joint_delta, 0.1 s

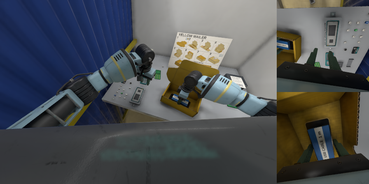R joints 56 52 -65 98 65 -85 -13, 428 -319 875, 0 0 -100, -81 59 0, 67. L joints 76 -3 -67 68 -123 96 -153, 499 -69 1000, 12 -8 -99, 59 81 1, 35. Torso joints 519. Base. Camera 83 -4 1436, 61 -3 -79, -5 -100 0

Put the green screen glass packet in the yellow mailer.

R521512515528521465510500 L500500500501500500501500 B500500500
